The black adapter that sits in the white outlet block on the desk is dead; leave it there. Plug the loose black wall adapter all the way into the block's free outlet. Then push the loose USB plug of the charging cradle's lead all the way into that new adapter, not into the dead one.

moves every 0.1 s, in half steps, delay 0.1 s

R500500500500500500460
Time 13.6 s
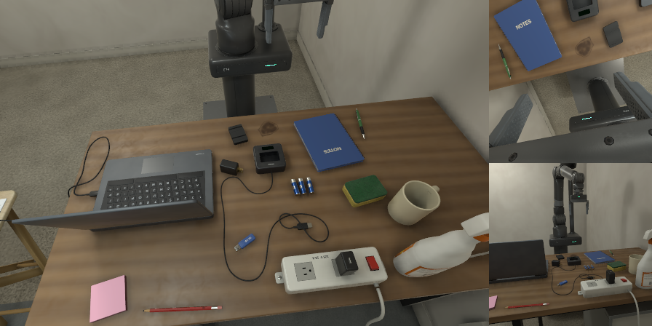C554 R528579390500600501401500490110e493489479

R498502498502504498460
R492506495502508498460
R485512491504514496460
R481518488507522491460
R477522484509526489460
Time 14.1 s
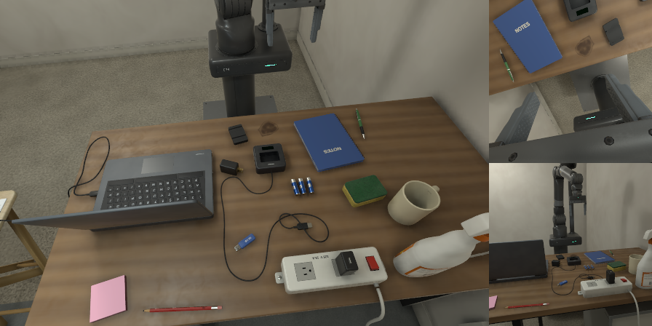C554 R525581388504600504400504501081e493489477

R472526482509530487466
R472526482509532487500
R470526480509532487500
R472526480511532487500
R470526478511534487500
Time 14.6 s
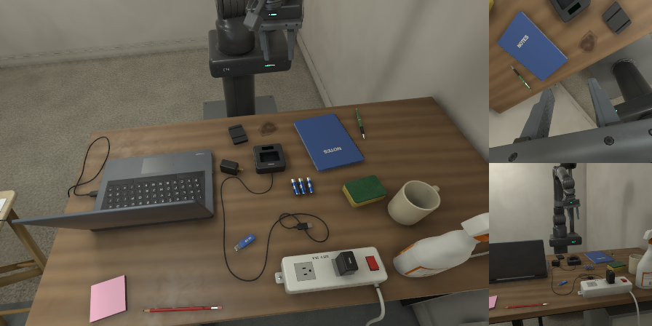C554 R517588383518598510406514531047e493491469

R472526478509532489500
R472526478509532489500
R472526480511532487500
R472526480511532487500
R472526478509532487500
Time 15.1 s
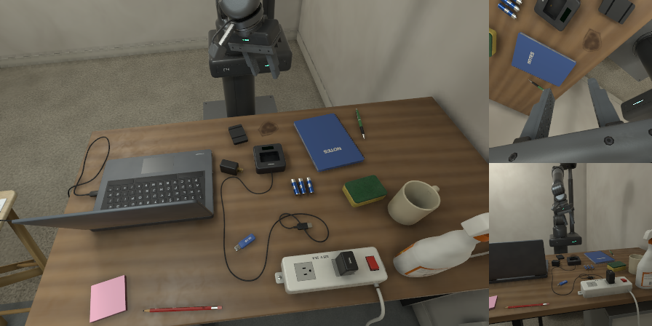C554 R510595378532594512422520559047e491493460

R472526478509532487500
R470526478509534487500
R472526476509534487500
R472524476511532487500
R470524478511532487500
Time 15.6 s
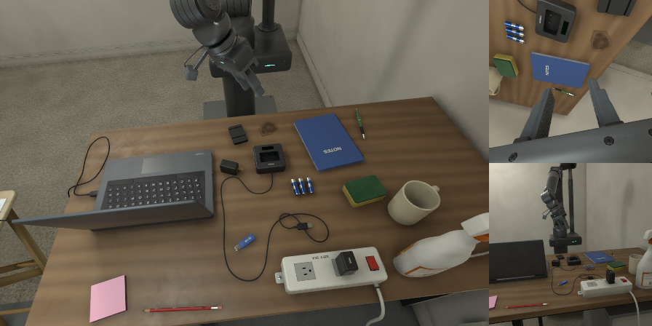C554 R502603371546588508446521582047e488497451

R470524478509532489500
R470526476509532489500
R472526476509532487500
R470526476509532487500
R470528476509532487500
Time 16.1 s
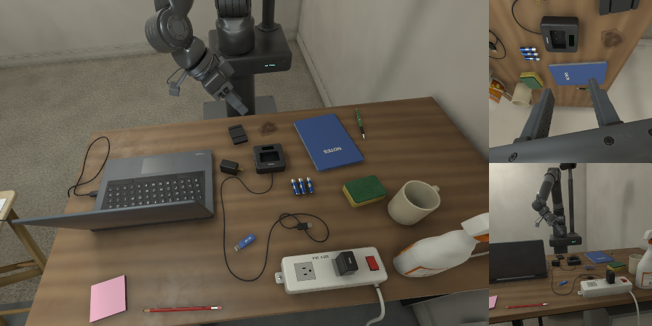C554 R494610365557582500476517596047e484501443

R472534474511532487500
R470544474511534487500
R470552476509534487500
R470562476509532487500
R470572474509532489500
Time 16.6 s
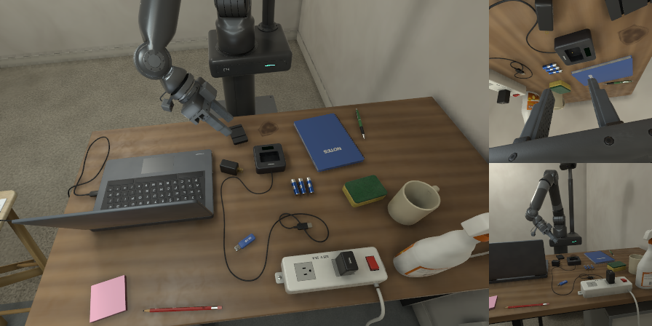C554 R486623358565575488508509599047e478508431

R472574476509530489500
R474570480507526489500
R481558486505520494500
R487542491504514496500
R494524495502508498500
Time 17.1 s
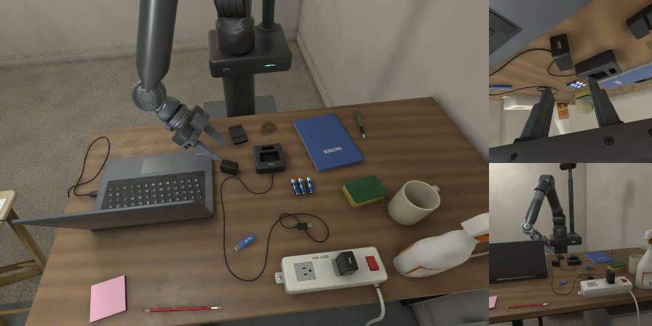C554 R480639354567571479529501596047e471519421

R496510498
hold
hold
R502500500500500500492
R506512498
R512524495
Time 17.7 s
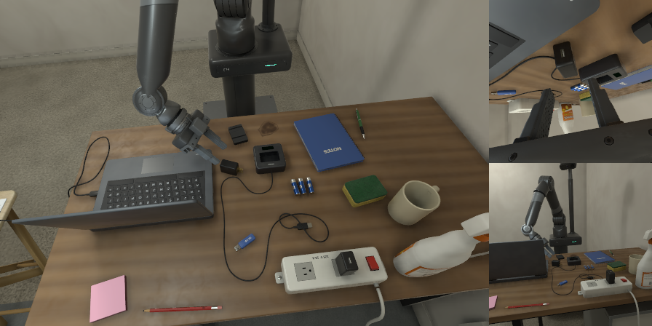C554 R480642353567571478531500595045e471520419

R519536492
R523542492500502500500
R521540492
R518532495
R514524495
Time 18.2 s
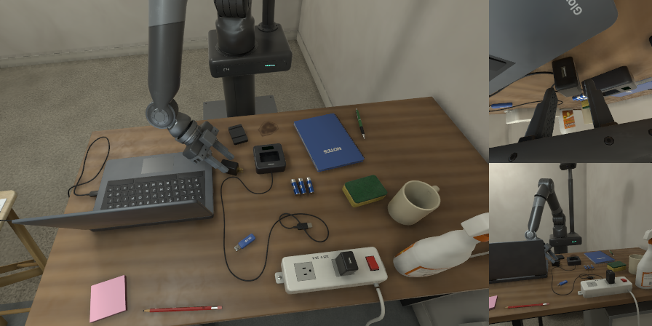C554 R485652351567571478532500595039e471526414

R510518497
R506510498
hold
R500498500
R500498500500500500462
hold
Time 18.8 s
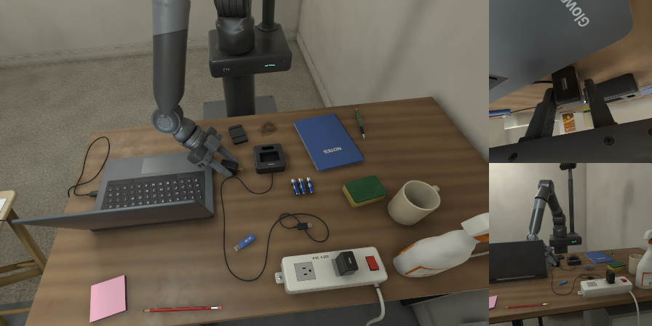C554 R487654351567571478532500595039e471528413

R500500500
hold
hold
hold
hold
hold
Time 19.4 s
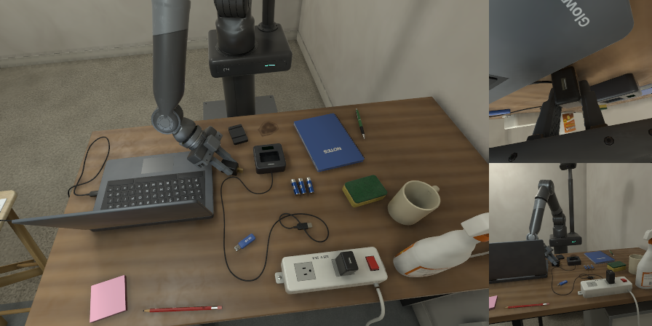C554 R487654351567571478532500595025e471528413

R502484498496498502500e510490505
R504470496490494505500
R507458491485490509500
R507452487479488512500
R513452483475486514500
R516456479473484516500
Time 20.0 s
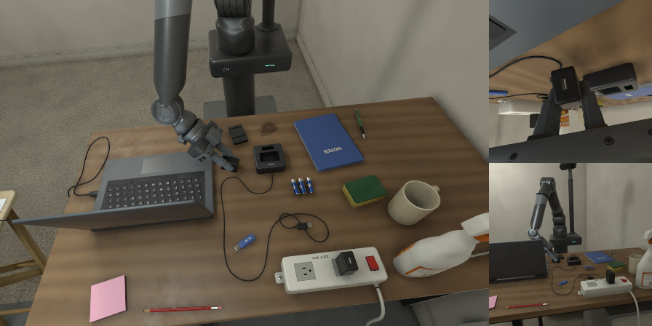C554 R488645349563572473524515596025e475520419

R522462474473482518500
R522466472474482520500
R524470470476484520500
R525472468476484520500
R525478468476482520500
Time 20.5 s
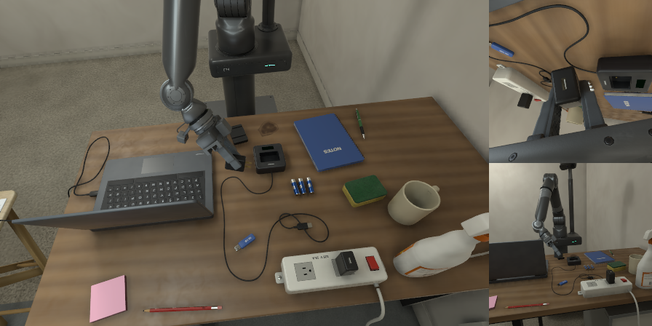C554 R494636341555576465503540592025e480514424

R527480466476482520500
R527482466476482522500
R527484464476482522500
R529486464478482522500
R529488464478482524500
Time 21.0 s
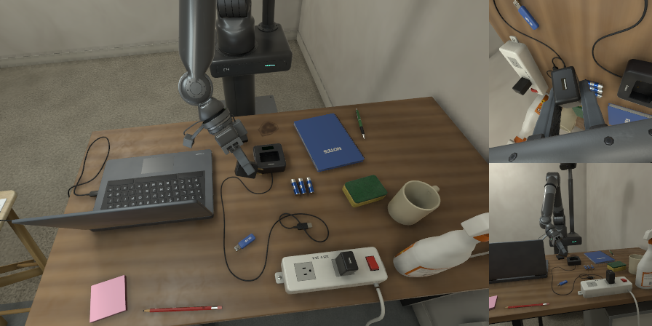C554 R501631331547577457478558579025e485513426

R529488464480482524500
R527490462480482524500
R527492462480482526500
R527494462480482526500
R529494460482482526500
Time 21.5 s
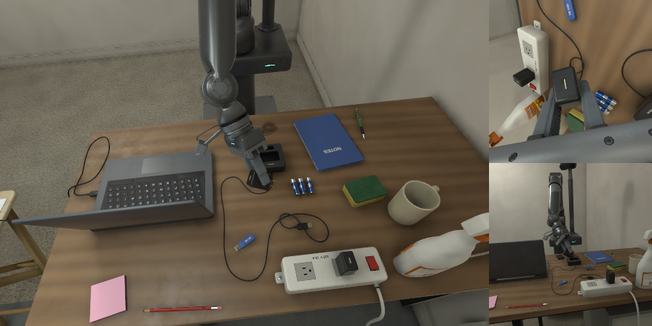C554 R509629321537578449451563561025e491514424

R529496460482482526500
R527498462482482528500
R525498460484482527500
R527498460484482527500
R527500460484482527500
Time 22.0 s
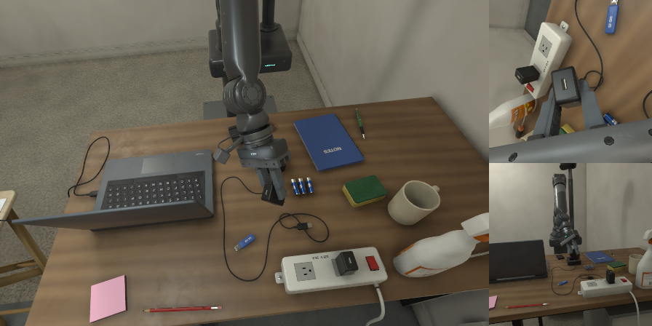C554 R516628310527578443427555541025e498518420

R525502460486482529500
R525504460486482529500
R523506458486482529500
R521506458488482529500
R523506458488482531500
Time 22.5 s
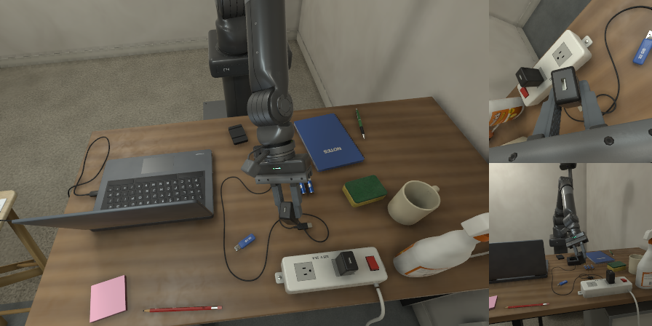C554 R523630299516576437409536520025e510525416

R521508458488484531500
R519510458490484531500
R519510458490484531500
R517512459490484531500
R513514459492484531500
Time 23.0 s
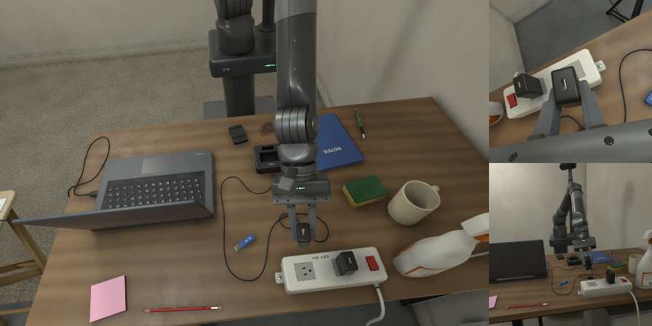C554 R528632287505573432400509502025e526538413

R511514461494486529500
R507512467494488525500
R504510476495490518500
R503506484497494512500
R501502492498498506500
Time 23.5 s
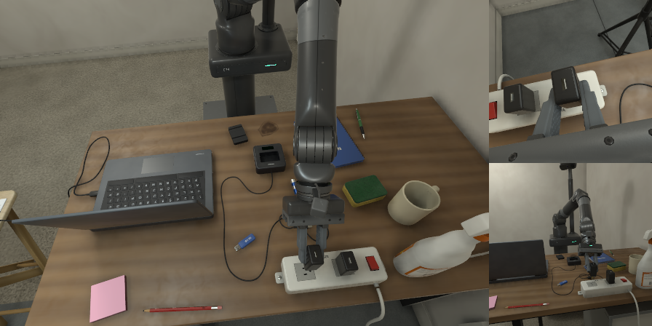C554 R530635278497570429401486490025e534549410

hold
hold
hold
hold
R500504502
R500508504
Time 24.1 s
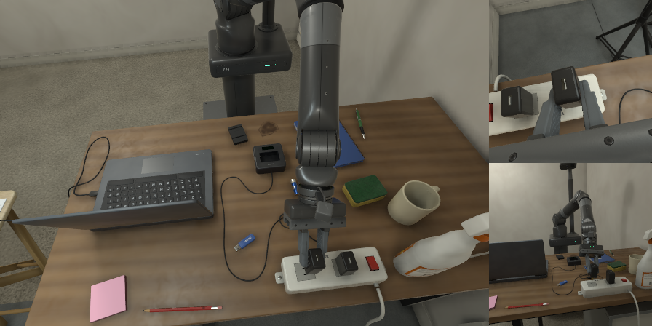C554 R530636278496570429402485490025e535550410

R498510504
R498510502
R498510502
R498510502
R498508500
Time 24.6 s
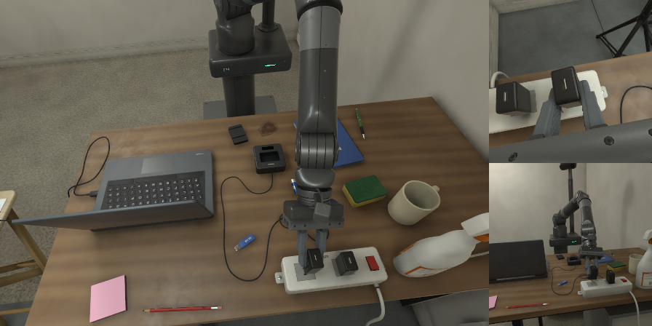C554 R530639279496570429402485490025e534550409

R498510498
R498508496
R500506494
R500502494
R500502496
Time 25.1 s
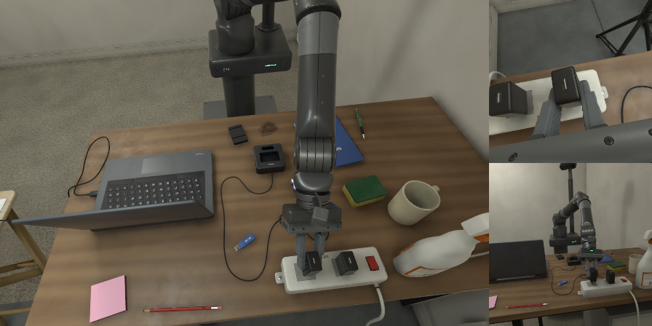C554 R530641277496570429402485490025e534552408

R500502496
R500504496
R500506494
R500506494
R500498500
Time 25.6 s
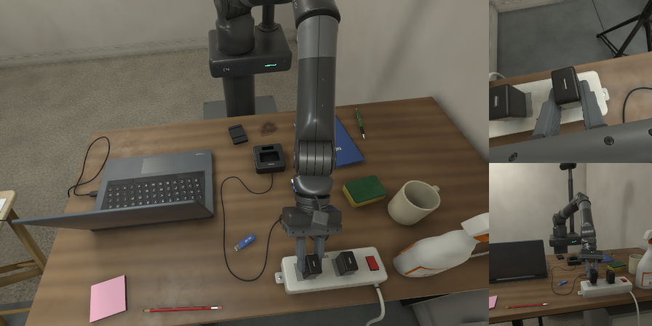C554 R530642277497571429402485490025e533554407

R500496500
hold
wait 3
R498500496
R497502492498500502500
R497502490
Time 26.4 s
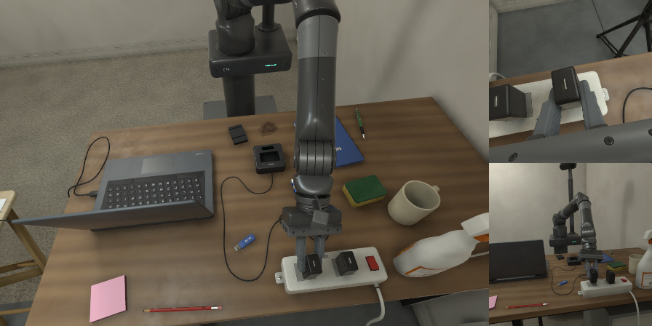C554 R530642277497570429402485490025e534554408

R497502488
R497502486
R499502486
R499504486496500496500
R499504488495500492500
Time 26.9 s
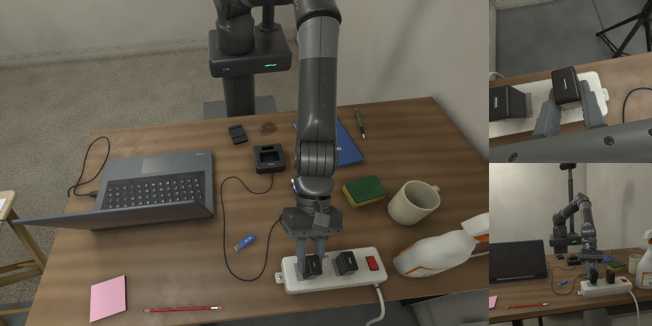C554 R530642276496571430402484490025e533554407

R497504490495500488500
R495504492497500484500
R493504491497500482500
R493504491497500484500
hold
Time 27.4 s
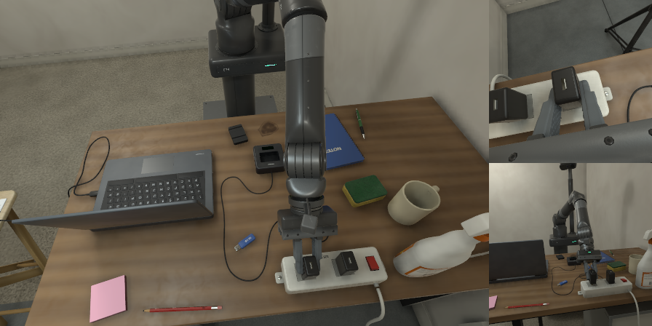C554 R529643276505572430401498490025e522550404

R497502492496500498500
hold
hold
R500508498
R500512502
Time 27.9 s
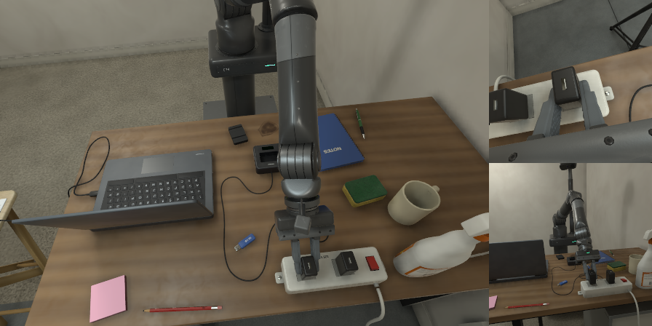C554 R529643276507571430401500490025e520549404

R500518504
R500522504
R498524504504500500500
R498526504
R498530504
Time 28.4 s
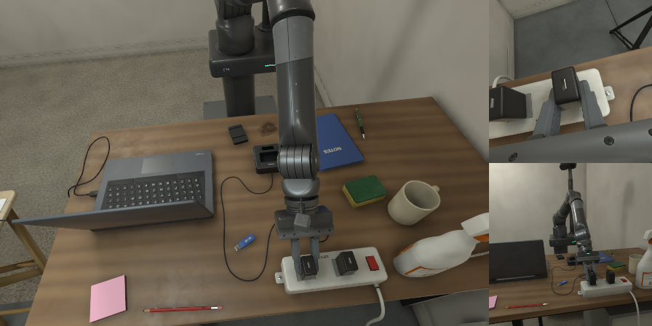C554 R529644276507569428401500490025e519549403

R498536504
R498538506
R498538506508500501500
R498544506
R498550506
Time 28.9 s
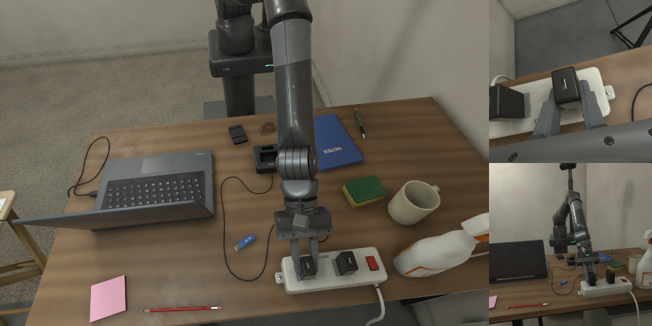C554 R529645277507569428401500490025e518549403

R498554506
R499560508
hold
R498558506
R498546506
R500530504508500501500
R500514502506500502500
R500500502504500502500
R500496500
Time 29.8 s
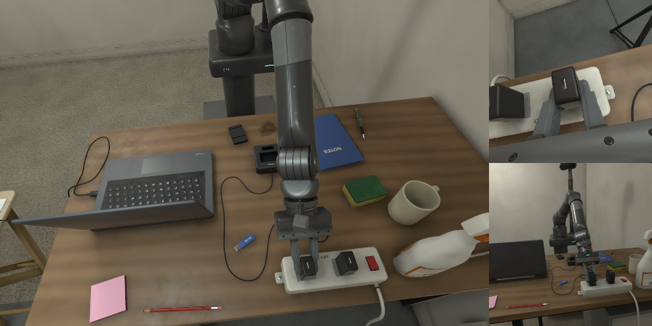C554 R529645277507569428401500490025e519549403

hold
hold
R500498502500500500515
hold
hold
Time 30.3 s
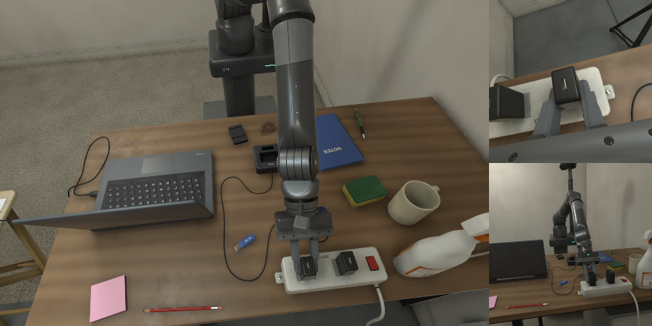C554 R529645276507570429401500490025e519550403

hold
hold
hold
hold
hold
